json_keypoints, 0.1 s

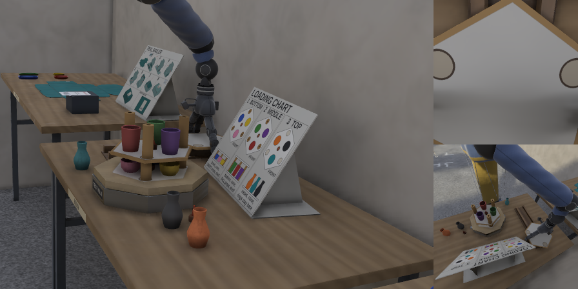R 932 110 33, 0 -1 -100, 6 100 -1, 152, tips 0 -112 162, 15 112 164, -15 112 164. Base. Camera 151 -1544 507, 44 86 -25, 90 -44 7
{"arm": {"points": [932.5, 110.7, 152.5, 926.9, 23.9, 33.2, 938.0, 195.8, 31.9], "thumb": [0.0, -112.1, 161.9], "index": [15.2, 111.7, 163.7], "middle": [-15.2, 111.8, 163.8]}, "base": [0.0, 0.0, 0.000]}

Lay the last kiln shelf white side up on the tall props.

{"arm": {"points": [932.3, 111.0, 157.1, 926.7, 24.2, 37.8, 937.7, 196.1, 36.5], "thumb": [0.0, -93.6, 171.6], "index": [15.2, 96.0, 172.5], "middle": [-15.2, 95.7, 172.5]}}
